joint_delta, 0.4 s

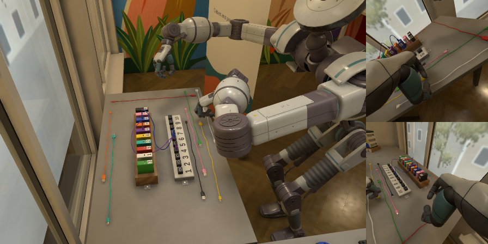R joints 82 73 -45 98 111 -64 -13, 694 -387 147, -19 34 -92, 81 58 5, 10, tips 24 37 133, 26 80 135, 9 54 93. L joints 114 14 -100 127 41 -98 109, 520 -155 30, 0 0 -100, -100 7 0, 6, tips 24 -39 134, 26 -77 135, 9 -54 93. Torso joints 368. Base. Camera 811 942 880, -12 -78 -61, -99 15 0

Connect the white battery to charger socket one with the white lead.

R501499500499499498499500t500499500i500501500m500501500 L485496489492482504501500t500500500i500499500m500501500 B500500500
